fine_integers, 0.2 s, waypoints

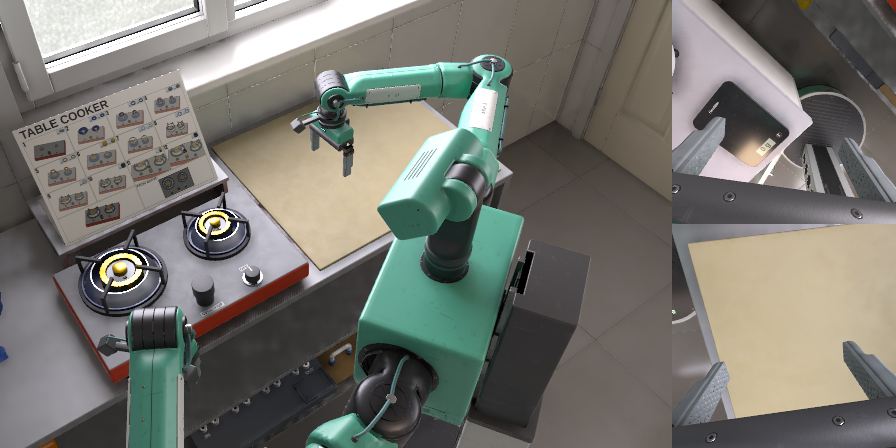R 426 -460 200, -1 0 -100, 88 -47 -1, 110. L 406 310 322, 0 0 -100, 0 -100 0, 110. Base. Camera -18 764 1428, 22 -63 -75, -93 -36 3
42637,-46037,19976,-26956,-16099,187,11000,40595,30996,32219,-31401,3,27,11000,0,0,0

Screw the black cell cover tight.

42588,-46317,19983,-28121,-13927,196,11000,40597,31021,32213,-31409,3,28,11000,-3,-3,-4
